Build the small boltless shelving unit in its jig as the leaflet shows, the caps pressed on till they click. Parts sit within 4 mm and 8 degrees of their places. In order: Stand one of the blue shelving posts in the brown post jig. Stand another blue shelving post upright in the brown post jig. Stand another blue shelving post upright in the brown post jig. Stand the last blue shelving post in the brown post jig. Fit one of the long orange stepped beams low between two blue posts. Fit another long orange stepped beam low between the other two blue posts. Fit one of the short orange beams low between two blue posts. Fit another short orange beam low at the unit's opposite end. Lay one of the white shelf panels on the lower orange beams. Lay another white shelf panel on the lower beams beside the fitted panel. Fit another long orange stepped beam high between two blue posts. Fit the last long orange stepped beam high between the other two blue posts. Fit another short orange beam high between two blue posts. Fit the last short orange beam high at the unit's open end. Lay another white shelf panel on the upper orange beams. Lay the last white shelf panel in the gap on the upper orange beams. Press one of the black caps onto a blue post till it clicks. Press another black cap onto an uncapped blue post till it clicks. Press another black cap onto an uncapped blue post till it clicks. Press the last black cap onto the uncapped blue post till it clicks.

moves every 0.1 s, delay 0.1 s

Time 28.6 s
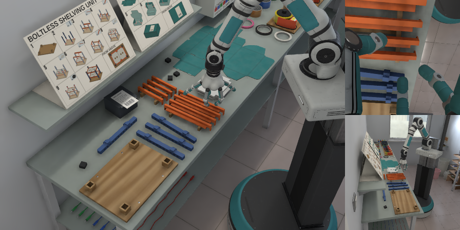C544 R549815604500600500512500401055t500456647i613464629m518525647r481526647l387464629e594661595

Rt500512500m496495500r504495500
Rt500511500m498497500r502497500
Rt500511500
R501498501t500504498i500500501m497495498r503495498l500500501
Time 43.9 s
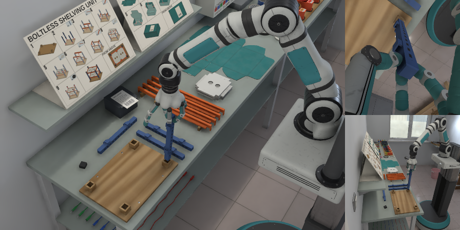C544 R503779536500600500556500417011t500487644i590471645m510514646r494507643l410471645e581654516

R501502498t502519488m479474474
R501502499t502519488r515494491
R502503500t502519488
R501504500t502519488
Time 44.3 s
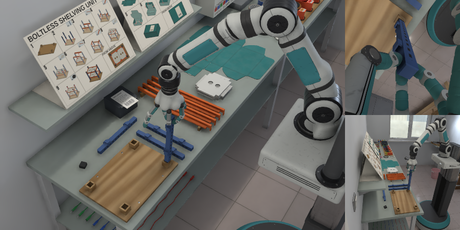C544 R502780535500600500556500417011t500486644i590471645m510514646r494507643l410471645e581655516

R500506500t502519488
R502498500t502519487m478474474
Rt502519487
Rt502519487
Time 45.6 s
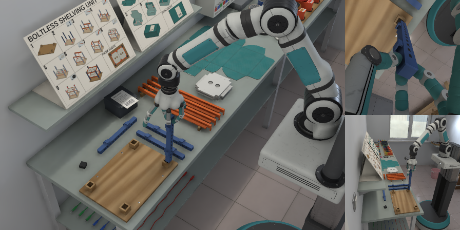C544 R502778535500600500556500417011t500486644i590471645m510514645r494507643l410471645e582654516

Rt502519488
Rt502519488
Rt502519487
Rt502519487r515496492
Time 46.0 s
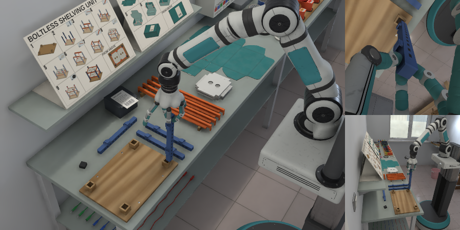C544 R502778535500600500556500417011t500486645i590471645m510514645r494506643l410471645e582654516

Rt502519487m478473472
R501499501t502519487
R500500501t502519487
R499500502t502519487
R498500503t502519487
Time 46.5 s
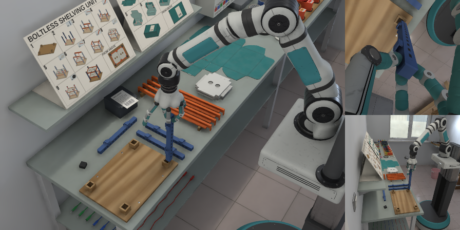C544 R502778535500600500556500417011t500486645i590471645m510514645r494507643l410471645e581654516

R498500503t502519487
R498501503t502519487
R498501503t502519487
R499501502t502519487
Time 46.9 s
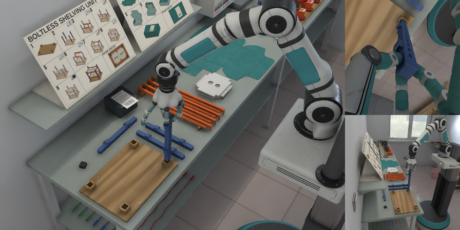C544 R500779537501600500556500417011t500486645i590471645m510514645r494507643l410471645e580656517

R500501501t502519487
R501502501t502519487m477472471
R502503500t502519487r515497492
R502504500t502519487
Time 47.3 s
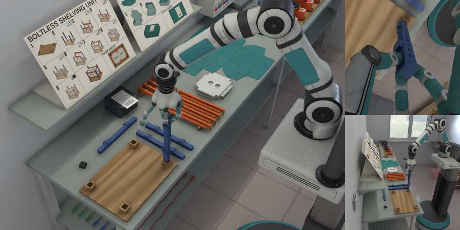C544 R499780537501600500556500417011t500486645i590471645m510514645r494507643l410471645e579656517

R501504499t502519487
R500503498t502519488m478472472
R500503497t502519488
R500503497t502519488r515497493
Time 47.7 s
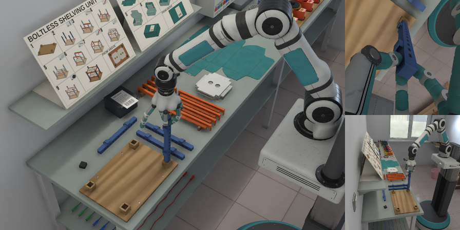C544 R499782536501600500556500417011t500486645i590471645m510514645r494507643l410471645e578657517

R500503497t502519487m477472471
R500503497t502519487
R500503498t502519487
R501503499t502519487
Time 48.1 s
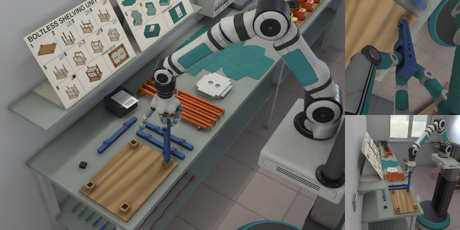C544 R498785535501600500556500417011t500486645i590471645m510514645r494507643l410471645e576658517

R501504500t502519488
R502505500t502519488m478473472
R502504500t502519488
R502502500t502519487m477472471
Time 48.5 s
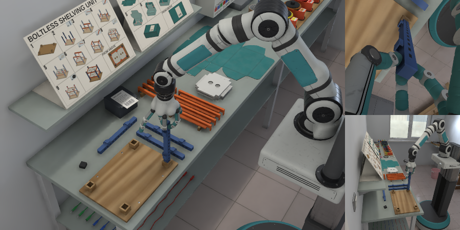C544 R498787535501600500556500417011t500486645i590471645m510514645r494507643l410471645e575659517

Rt502519488
Rt502519488
Rt502519488
Rt501514491m482478480r508495495
Rt500505497m493492494r504499498
Rt500499500m500500501r500501500
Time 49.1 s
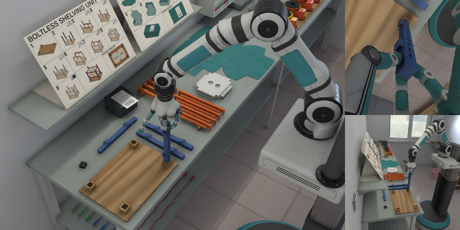C544 R498787535501600500556500417011t500486645i590471645m510514645r493507643l410471645e575659517

Rm500501500
Rm500500499r500501500
Rt500499500m500500499r500502500
Rt500497500m501501499r499503500
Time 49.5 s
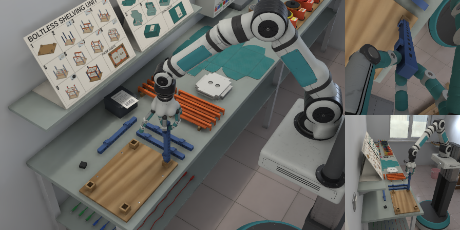C544 R498787535500600500556500417015t500484645i590471645m512516646r492508643l410471645e575659517

Rt500492500i508498496m504505499r494510501l492498496
Rt500491501i515495491m505506500r494511502l485495491
Rt500494501i516495490m503505501r494509503l484495490
Rt500497501i514495490m501502501r497506502l486495490
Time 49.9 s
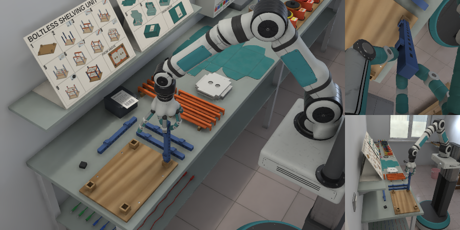C544 R498787535500600500556500417033t500475646i602467638m515521646r487518645l398467638e575659517

R501495500i510497492m500500501l490497493
R501491500r499502501l493498494
R502487500i504499497
R502484501i502499498l498499498
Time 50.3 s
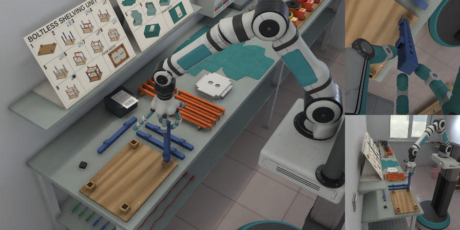C544 R498785535500600500556500417035t500474646i611464631m515521647r485520646l389464631e576658517

R502483501l496498496
R504483502t500501500m499499500r501499500l497499497
R516486508498507500500t500502499m499498499r501498499
R529490517496515501500t500508497i497501503m495494497r505494497l502501502
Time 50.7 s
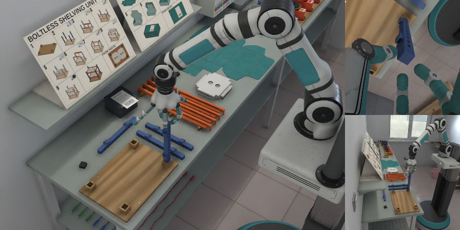C544 R499778535500600500555500417035t500475646i612464629m515521647r485520647l387463629e579656516

R538505527496522501500t500499500i501500500m500499500r501500500l500500499
R539522533496526501500t500505498i498501502m497496498r503496498l502501502
R531539532498527500500t500497502i501500499m501502502r499502502l499499499
R521550527499527499500t500502499m499499499r501498499l500499500
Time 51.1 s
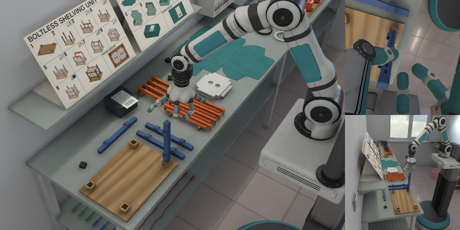C544 R514783547498600494524495403027t500479645i611464631m513517645r488517645l388464630e586652521

R513556520501527498500t500507497i499500500m496495497r504495497l505501504
R509558516502527498500t500499501i504499496m501501501r499501501l500500499
R507559514502526498500i504499496l498500498
R507559513502526498500t500494503i504499497
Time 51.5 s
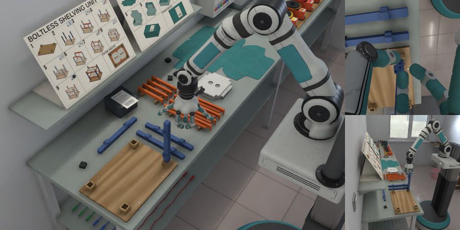C544 R519811556499600496480496402026t500479645i608465633m512517646r488517646l389464630e573666532

R507558513503525499500i504498496
R506554512503524499500
R506543509502519500500
R504530507502513500500
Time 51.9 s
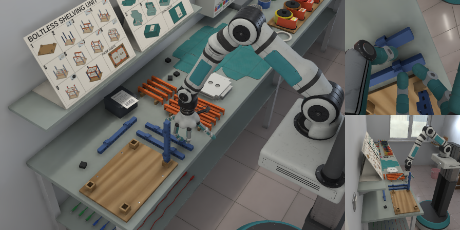C544 R521835561501600499448499415030t500476647i612463630m514519647r487519647l387463629e563681540

R503514504501507500500i501500499
R502504501
hold
hold
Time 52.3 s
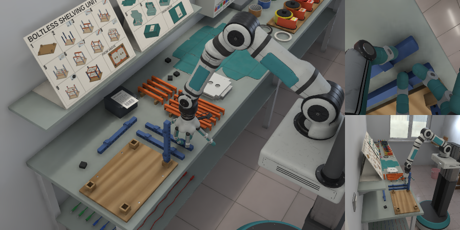C544 R522839562501600500443500418030t500476647i613463629m514519647r487519647l387463629e561684541

hold
hold
hold
R500498500
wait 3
R504509501500500501500
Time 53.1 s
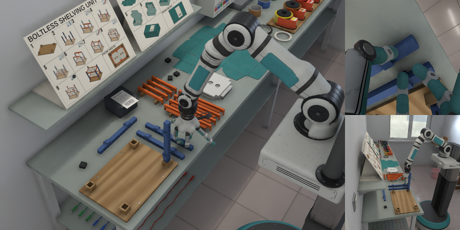C544 R521838562501600500443500418030t500476647i613463629m514519647r487519647l387463629e561684541

R506519501
R505520501
R502515501
R502509500
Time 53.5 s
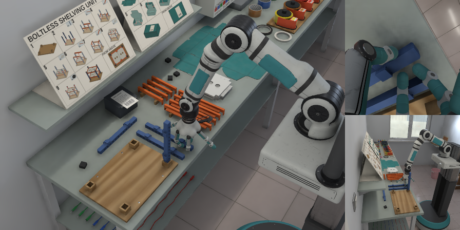C544 R522845562500600500443500418030t500476647i613463629m514519647r487519647l387463629e559690543

R502505500
hold
hold
Rt500502500m499499500r501498500
